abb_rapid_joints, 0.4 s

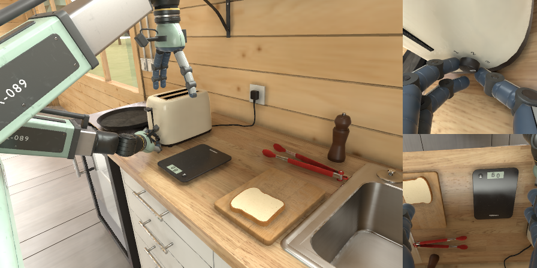R joints -17 115 150 0 -115 -73, 544 -23 312, 0 0 -100, 0 100 0, 126, tips 0 -75 146, 12 74 147, -12 74 147. L joints -4 65 26 -86 -39 147, 628 288 34, 72 59 -37, 23 -70 -67, 10, tips 0 14 145, 12 -19 147, -12 -7 145. Torso joints 715. Camera 200 -555 451, 57 72 -40, 77 -64 -6
T_ROB_R: MoveAbsJ [-16.6,115.1,149.5,-0.1,-115.1,-73.4], vmax, fine, tool0;
T_ROB_R: g_MoveTo 126.1;
T_ROB_R: Set_thumb [0.0,-74.9,145.6];
T_ROB_R: Set_index [11.5,73.6,146.8];
T_ROB_R: Set_middle [-11.5,73.6,146.7];
T_ROB_L: MoveAbsJ [-3.7,64.8,26.4,-86.0,-39.4,147.3], vmax, fine, tool0;
T_ROB_L: g_MoveTo 10.1;
T_ROB_L: Set_thumb [0.0,14.0,145.0];
T_ROB_L: Set_index [11.5,-19.0,146.9];
T_ROB_L: Set_middle [-11.5,-7.3,144.8];
Set_torso [715.0];

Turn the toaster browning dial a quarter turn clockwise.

T_ROB_L: MoveAbsJ [-3.8,64.8,27.1,-85.9,-39.6,147.1], vmax, fine, tool0;
T_ROB_L: g_MoveTo 18.2;
T_ROB_L: Set_thumb [0.0,18.8,145.2];
T_ROB_L: Set_index [11.5,-23.8,146.7];
T_ROB_L: Set_middle [-11.5,-12.5,144.9];
